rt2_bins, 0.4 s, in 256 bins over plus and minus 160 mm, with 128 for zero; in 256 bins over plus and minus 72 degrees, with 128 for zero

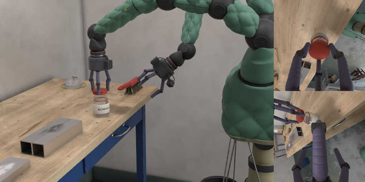R 509 146 121, 71 29 -64, 3 -92 -39, 102. L 677 213 115, 0 0 -100, -65 -76 0, 59. Camera -55 1645 580, 35 -89 -28, -93 -36 -2

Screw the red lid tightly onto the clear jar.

0 128 128 128 128 128 128 0 127 127 126 128 128 128 130
